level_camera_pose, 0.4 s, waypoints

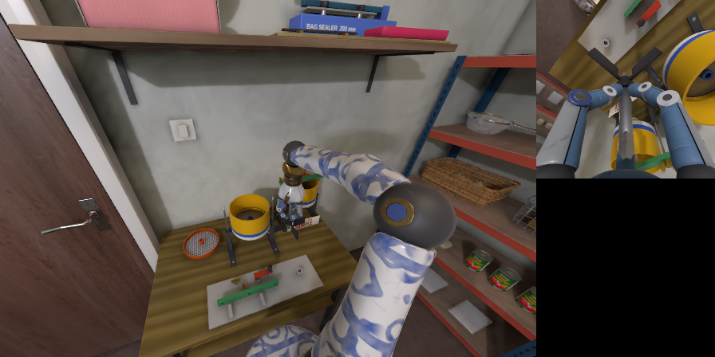R 81 475 495, 0 100 0, -59 0 81, 8, tips 0 -12 146, 10 6 147, -10 6 146. Base. Camera 1621, 0 53 85, 100 0 0
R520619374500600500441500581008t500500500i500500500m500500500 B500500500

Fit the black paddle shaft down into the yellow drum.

R498601386500600499448501585000t500506497i491495495m508496495
